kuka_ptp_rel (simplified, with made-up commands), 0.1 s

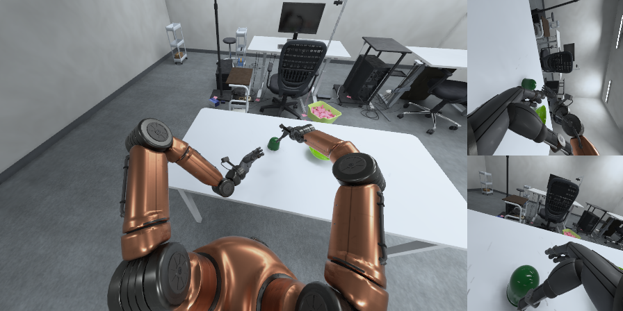R joints 14 72 27 56 113 -19 -116, 744 -104 98, 16 50 -85, 95 -32 0, 81, tips 13 -10 103, 18 89 104, 3 90 105, -11 90 102. L joints 23 60 24 129 -35 -74 101, 503 -2 209, 46 -75 48, -80 -11 59, 81, tips 13 10 103, 18 -89 104, 3 -89 105, -11 -90 102. Torso joints 74. Camera 56 17 708, 62 14 -77, 22 -98 0

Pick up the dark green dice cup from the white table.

R: PTP_REL {A1 -0.19, A2 1.21, A3 -0.12, A4 -1.04, A5 -0.27, A6 0.28, A7 -0.02}
R: SET_thumb({thumb_x 0.0, thumb_y 4.0, thumb_z 1.0})
R: SET_index({index_x 0.0, index_y -2.0, index_z 1.0})
R: SET_middle({middle_x 0.0, middle_y -1.0, middle_z 0.0})
R: SET_ring({ring_x 0.0, ring_y -2.0, ring_z 0.0})
L: PTP_REL {A1 0.01, A2 0.01, A3 -0.01, A4 -0.06, A5 -0.01, A6 0.06, A7 0.05}
